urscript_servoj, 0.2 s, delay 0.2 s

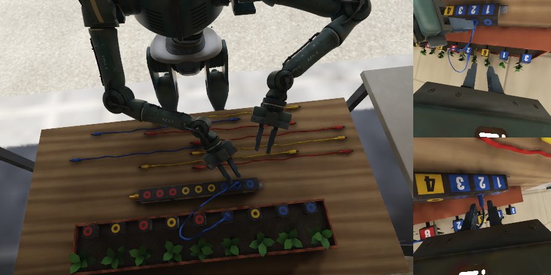R joints 44 5 -75 79 -4 -45 57, 545 132 897, 74 45 -50, -53 85 -1, 24. L joints 59 72 -82 127 15 -39 68, 495 221 1021, 81 -30 -50, 35 94 0, 24. Torso joints 470. Base. Camera 748 55 1729, -40 0 -92, 9 100 -4
servoj([0.7598, 0.0842, -1.3110, 1.3729, -0.0660, -0.7833, 0.9932]) # right
rq_move(200) # right
servoj([1.0324, 1.2605, -1.4242, 2.2243, 0.2641, -0.6727, 1.1859]) # left
rq_move(200) # left
set_torso([0.470])
set_base([0.000, 0.000, 0.0000])

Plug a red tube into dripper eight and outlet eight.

servoj([0.7423, 0.1796, -1.3179, 1.5884, -0.0582, -0.9036, 0.9942]) # right
servoj([1.0309, 1.2597, -1.4244, 2.2230, 0.2620, -0.6722, 1.1871]) # left
